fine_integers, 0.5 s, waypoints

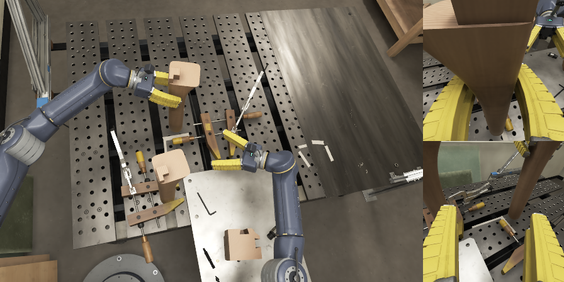R 732 -161 278, -3 95 -31, 100 3 0, 104. L 844 46 345, 32 -90 -30, -93 -35 6, 61. Camera 343 -154 1198, 41 3 -91, 37 -92 14
73232,-16077,27835,-14102,-14570,-10177,10388,84449,4641,34507,17444,-11457,12164,6143

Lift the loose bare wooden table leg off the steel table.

73189,-16062,27875,-14102,-14574,-10182,10367,74347,-3855,34417,13113,-14800,8745,4001
